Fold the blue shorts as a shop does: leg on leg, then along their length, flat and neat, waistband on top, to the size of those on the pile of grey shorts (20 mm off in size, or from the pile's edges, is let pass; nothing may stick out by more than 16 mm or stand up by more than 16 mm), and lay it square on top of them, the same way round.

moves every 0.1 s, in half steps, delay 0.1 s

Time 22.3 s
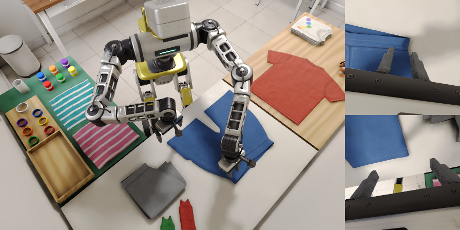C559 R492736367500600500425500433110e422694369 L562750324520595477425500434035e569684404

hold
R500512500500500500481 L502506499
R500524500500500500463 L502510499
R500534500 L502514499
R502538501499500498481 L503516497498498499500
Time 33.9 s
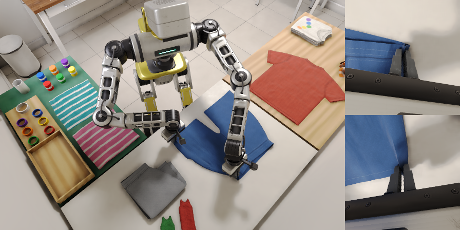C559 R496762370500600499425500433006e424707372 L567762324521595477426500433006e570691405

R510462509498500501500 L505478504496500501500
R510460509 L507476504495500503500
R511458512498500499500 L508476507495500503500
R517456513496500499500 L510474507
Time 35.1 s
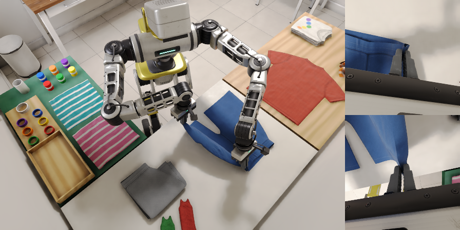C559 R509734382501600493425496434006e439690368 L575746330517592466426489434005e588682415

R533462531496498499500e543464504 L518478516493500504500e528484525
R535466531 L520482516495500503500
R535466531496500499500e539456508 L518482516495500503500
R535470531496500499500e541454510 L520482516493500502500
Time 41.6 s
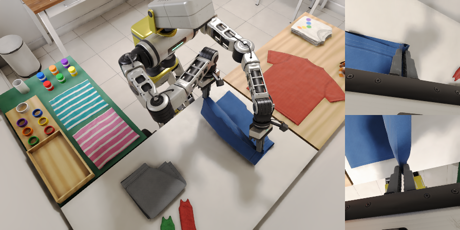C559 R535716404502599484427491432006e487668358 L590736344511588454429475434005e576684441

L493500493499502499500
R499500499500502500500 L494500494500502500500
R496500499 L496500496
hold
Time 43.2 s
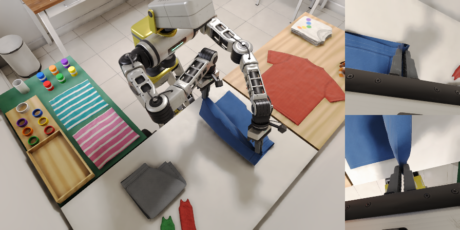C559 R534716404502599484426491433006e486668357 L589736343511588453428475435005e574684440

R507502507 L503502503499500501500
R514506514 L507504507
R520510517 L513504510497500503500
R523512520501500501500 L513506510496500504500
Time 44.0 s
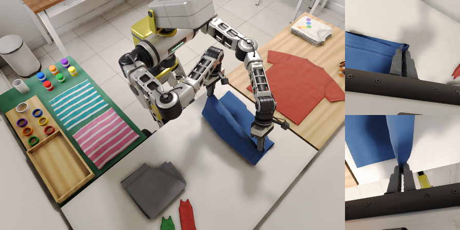C559 R541720410502599485426491433006e494669362 L593738347508586450429469436005e580685445

R532524530 L518514516494500506500
R534526531503500500500 L518516516494500506500
R534528531 L518516516494500506500
R534532531503500500500 L520516517494500506500
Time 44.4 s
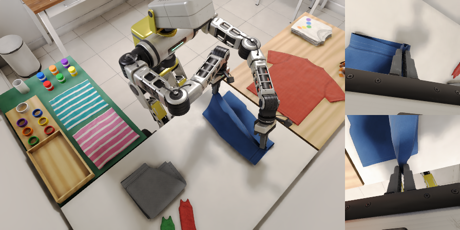C559 R549726417501599487426492433006e502672367 L597741350504584446431464438005e585688450

R535536533 L520518517496500507500
R534536531503500500500 L518520516493500507500
R532538530 L518522516494500506500
R531540528503500500500 L518522516494500506500
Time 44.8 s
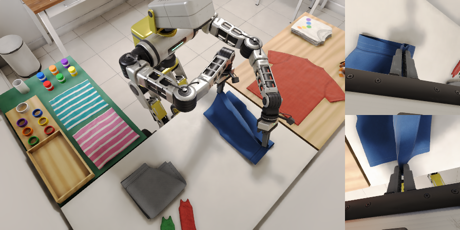C559 R556734424501599488426493433006e509676374 L601745354500582443433458439005e589692455

R530540527 L516522513494500506500
R527540527503500500500 L516522513493500507500
R524542524 L514522511493500507500
R523542520503500500500 L514522511494500506500
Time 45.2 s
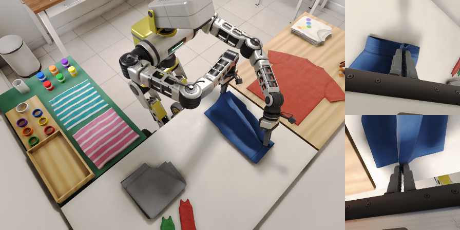C559 R562743430500599490426493433006e514682380 L605750357496579439435452442005e592696460

R520540520 L511522509496500504500
R518538518 L511520509496500504500
R516536516503500500500 L510520507494500506500
R514534514 L510518504496498504500
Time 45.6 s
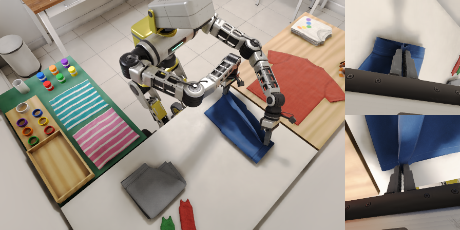C559 R567752434500600491426494433006e518687386 L607754359493577437437447443005e592701462

R511532511 L507518504496498504500
R510528510 L504514504496500504500
R507524507501500501500 L506512503497500503500
R506518506 L504510501497500503500
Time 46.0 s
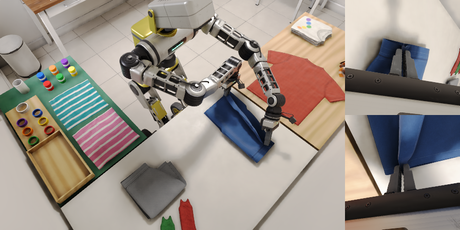C559 R569758436500600492426494433006e519691389 L608758360490575434439444445005e592704464

R501510504 L500506500
R500504503
hold
hold
hold
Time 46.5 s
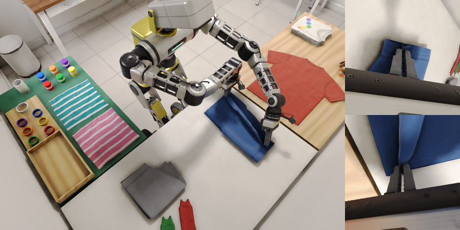C559 R570760436499600492426494433006e520692391 L609759360490574434439442445005e592705464

R500498500501500499513 L500496497500500500511e501490496
R500498500501500499533 L494492494500500500525
R501498499 L489486489
R501498499500500500540 L483484486500500500525
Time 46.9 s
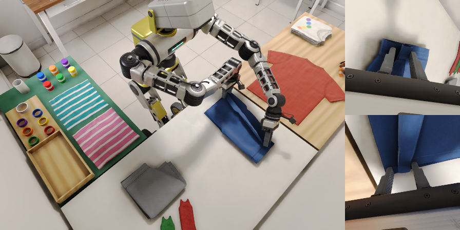C559 R570760436500600493426495433039e519692391 L608758359490574434439442445030e592704464

R503496503 L483484486
R504498504500500500515 L487488490500500500505
R504498504 L493492493
R503500503
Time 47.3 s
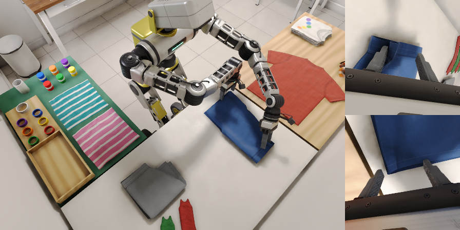C559 R571760437500600493426495433085e520692391 L605755357490574433439442445060e591702462

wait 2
R500500500
hold
L501498501
L507496507
L516492516
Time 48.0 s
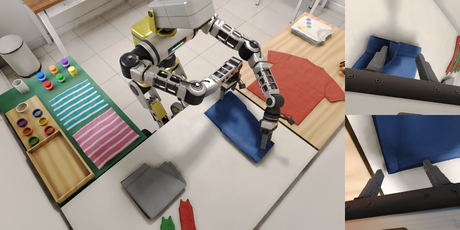C559 R571760437500600493426495433085e520692392 L605754357490574433439442445060e592702462

L520488523501500499500
L521484527
L525482534504500499500
L528480537506500497500
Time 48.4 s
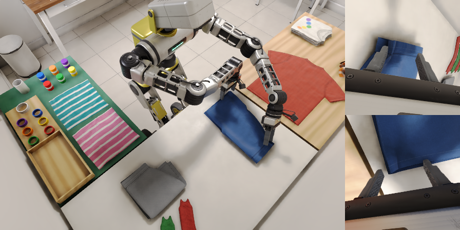C559 R571759437500600493426495433085e520692392 L609752361490574434439443445060e594701466

L523478528508502494500
L510476518513502490500
L500474511518502487500
L494470508523504486500
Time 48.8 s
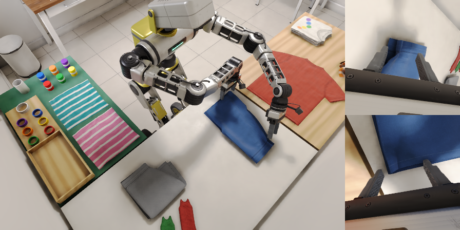C559 R571760437500600493426495433085e520692392 L613747367493579439436450442060e597696470

L490468510524504484500e496452476
L490468513524502484500
L489468514523502486500
L486470514520502489500
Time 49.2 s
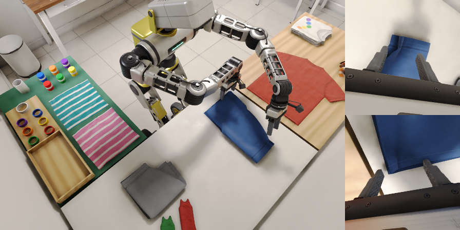C559 R571759437500600493426495433085e520692392 L611740370502589453430468436060e597687466

L483472511517502492500
L487476510514502492500
L493486504
hold
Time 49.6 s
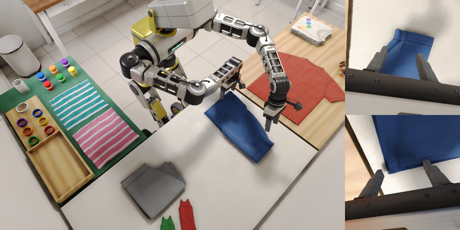C559 R571760437500600493426495433085e520692392 L609734372508593465427482434060e595681463

L500500500
hold
R501500501500500500490
R506500503503502500500
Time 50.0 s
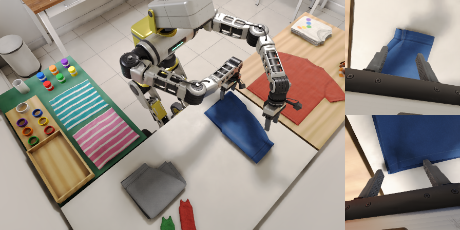C559 R571759437500600493426495433083e520692392 L608734372508594466427483434060e595680463

R511502506507502499490
R513502507511500494500
R513500510510500490489
R511500511509500489500
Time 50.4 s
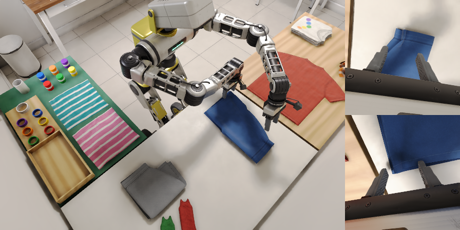C559 R573760439503600499426501433054e520693391 L608734372508594466427483434060e595680463

R510500510510500490491
R508502509509500492500
R508502509507500493492
R508502509504500496500
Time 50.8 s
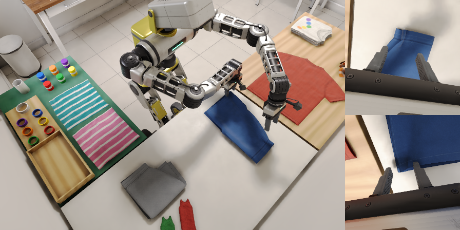C559 R575760441510599505426510434036e518694389 L608734372508594466427483434060e595680463

R508502506504500496494
R507502504
R506502503501500496496
R504502504503500494500
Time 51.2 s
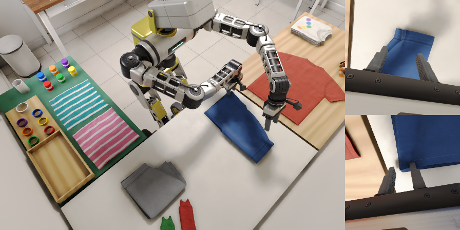C559 R577760442513599507426515434026e518695389 L608734372508594466427483434060e595680463

R503502503
R503502503501500499500
R503502503
R501502501
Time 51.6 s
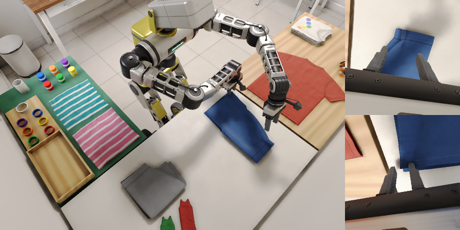C559 R578761443515599509427517434026e518696389 L608734372508594466427483434060e595680463

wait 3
R500502500
R500504500
hold
hold
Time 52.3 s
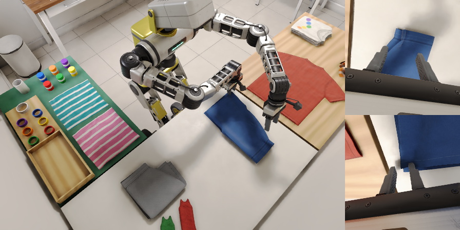C559 R578761443515599509427517434026e518696389 L608734372508594466427483434060e595680463

R500502500
R500504500
hold
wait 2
R500488500
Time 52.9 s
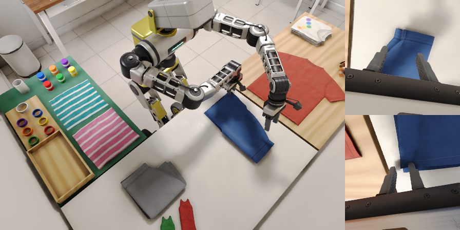C559 R578762443515599509427517434026e518696389 L608734372508594466427483434060e595680463

R499472499
R497462494
R496458490499500501500
R490458482496500504500
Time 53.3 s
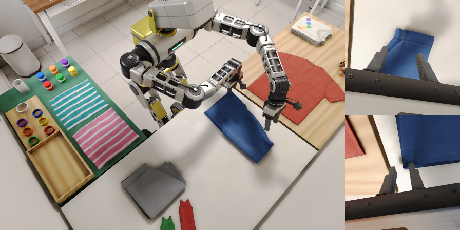C559 R577757442515598509427517434026e518693388 L608734372508594466427483434060e595681463

R487460476493500504500
R483468472493500504500
R485476473496500504500
R492486483
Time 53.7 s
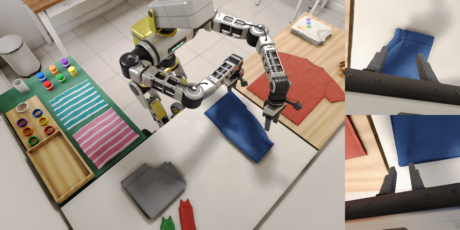C559 R574748437512599504426512434026e516687383 L608734372508594466427482434060e595680463

hold
hold
hold
L492508486501500496491
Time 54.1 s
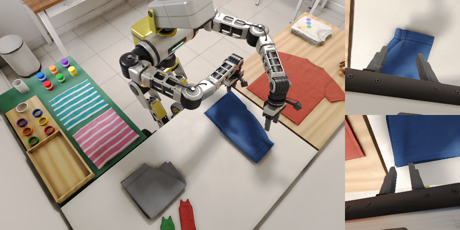C559 R574746435511599504426511434026e516687383 L608734372508594466427483434060e595680463

L485518470501500493478
L483526460503500492500
L486532458503500489486
L487538459503500486500
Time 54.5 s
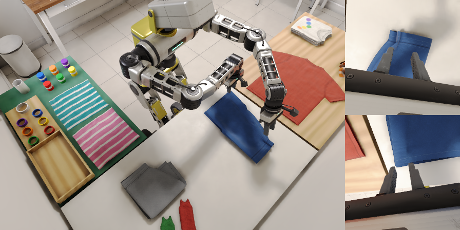C559 R574747435511599504426511434026e516687383 L605738366513594467426487434025e591682457

L490540462503500486482
L496532473501500490500
L499516487500500494500
L503502497
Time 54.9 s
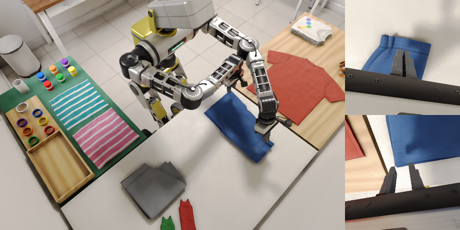C559 R574747435511599504426511434026e516687383 L604745359521593469425495434003e582686447

L500500500
hold
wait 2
Le500492497
L500502500
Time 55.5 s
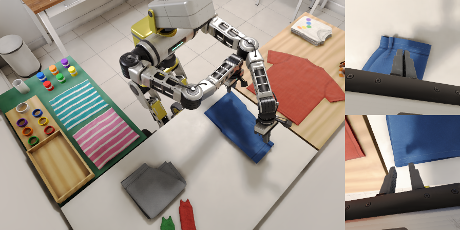C559 R574747435511599504426511434026e516687383 L604745359521593469425495434003e582686447

L501502499e497490497
L501502499
Re500502500 L501504499e493488493
hold
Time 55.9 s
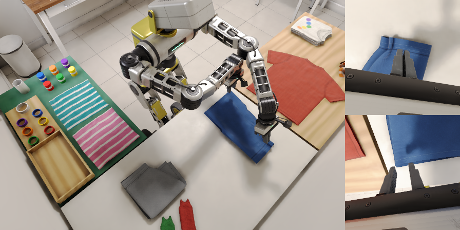C559 R574747435511599504426511434026e516687383 L604746359521593469425495434003e582684446

Re499500499 L501502499e493484493
hold
Le494486494
Re500498500 L500502500e493486493
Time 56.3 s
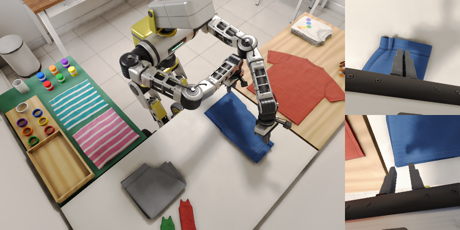C559 R574747435511599504426511434026e516687383 L604747358522593469425495434003e581682445

hold
L501500499e493486496
L500502500
hold
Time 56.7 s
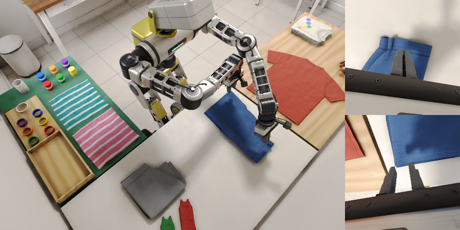C559 R574746435511599504426511434026e516687383 L604747358521593469425495434003e580679444

hold
hold
R487492484499500501500
R473484467497500503500
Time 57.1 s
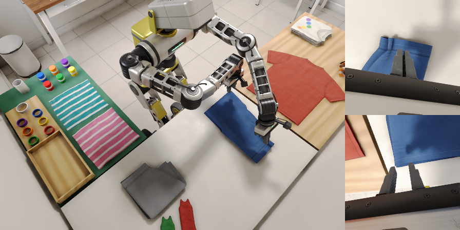C559 R574747435511599504426511434026e516687383 L604747358522593469425495434003e579679444

R465478456496500504500
R461476452494500506500
R456476445494500506500
R452476440494500506500
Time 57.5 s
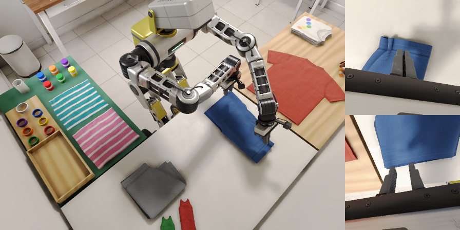C559 R567742427508600501426507433026e511684376 L604747358521593469425495434003e579679444

R448480436494500506500
R444482432494500506503
R441486429497500506500
R441490429500500503503
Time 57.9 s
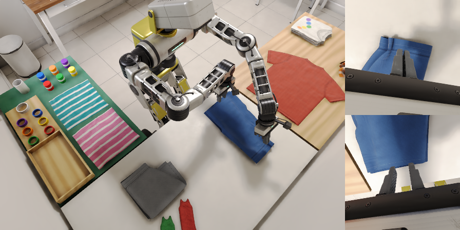C559 R554737411504600496426501433029e497679362 L604747358521593469425495434003e579679444

R439492428500502503500
R438492426501500504503
R438492426
R438494429501500501503
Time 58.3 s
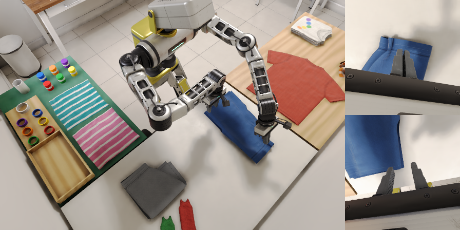C559 R542736397503600497425500433036e484679355 L604747358521593469425495434003e579679444

R439494431501500501500
R441494432
R442496436501500501500
R446498440501500501505
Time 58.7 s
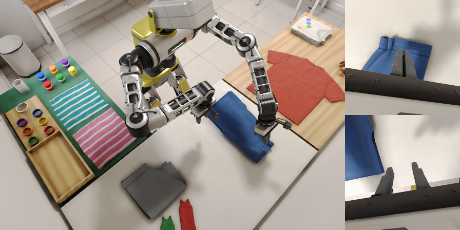C559 R527734380502600499426501433039e459680348 L604747358521593469425495434003e579679444

R451498445501500504500
R452498449
R459500456
R466500463e456498504
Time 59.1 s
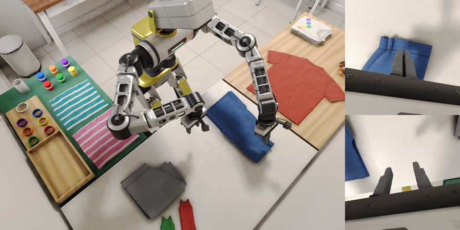C559 R517734370500600500426500433044e448680348 L604747358521593469425495434003e579679444

R482500479e475492503
R494500492
hold
hold
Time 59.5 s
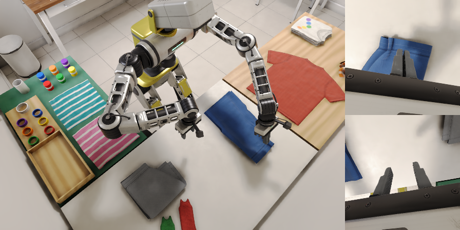C559 R513734364500600500426500433044e442679349 L604747358521593469425495434003e579679444

L503512494500500497500
L507526490501498496500
L507532490501498496500
L507530490500500494500
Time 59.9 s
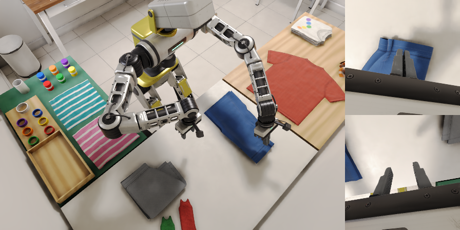C559 R513734364500600499426500433044e442679349 L605751357523592470426497433003e576683442

L510530490500500494500
L509528492500500494500
L510518499
L513508507
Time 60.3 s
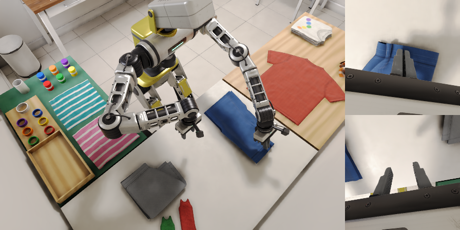C559 R513734364500600499426500433044e442679349 L607757355527591470426500433003e572689439

L516504510
L513504510
L511504511
L513502510
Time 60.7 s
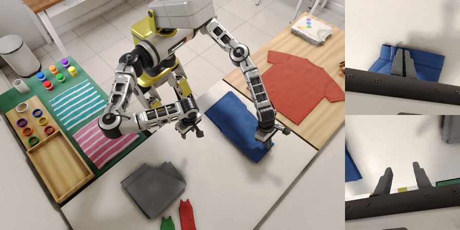C559 R513734364500600499426500433044e442679349 L609758357527591470426500433003e574689440

L513504510
L510506510
L508506511
L508504511
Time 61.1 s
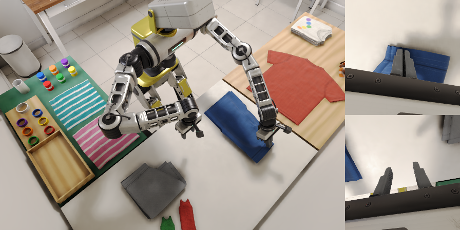C559 R513734364500600499426500433044e442679349 L612759359527591470426500433003e577689442

L510506510
L510506510
hold
hold
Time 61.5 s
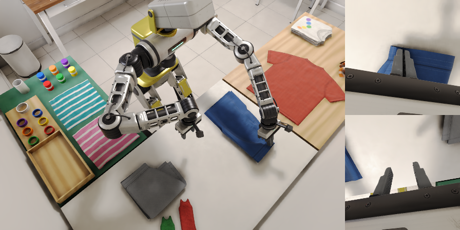C559 R513734364500600499426500433044e442679349 L614760362527591470426500433003e579688445

L500500500
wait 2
L501502499
L501506499
L501508499
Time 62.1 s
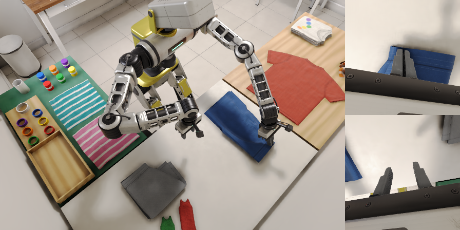C559 R513734364500600499426500433044e442679349 L614760362527591470426500433003e579689444

L503508497
L503506497
L501506499
hold
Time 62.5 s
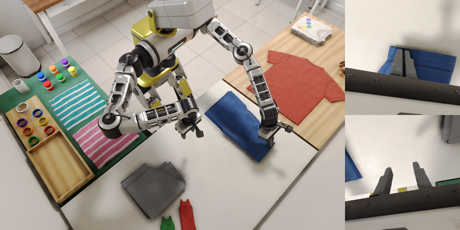C559 R513734365500600499426500433044e442679349 L615761361527591470426500433003e578690443

L500506500
hold
L501508499
hold
hold
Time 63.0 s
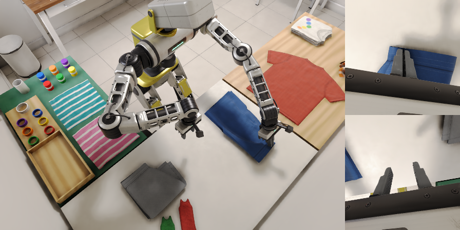C559 R513734365500600499426500433044e442679349 L615761361527591469426500433003e577691443

hold
L497494503501500501500
L494482506
L494474506504500501500
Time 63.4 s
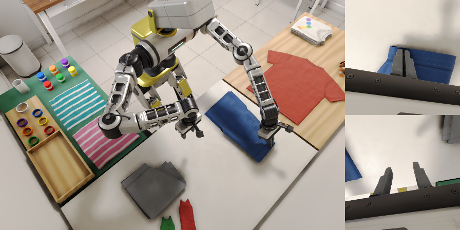C559 R513734364500600499426500433044e442679349 L614760361527592470426500433003e578690443

L496472507504502501500
L493476504504510499500
L496482504506518494500
L494484503506524494500
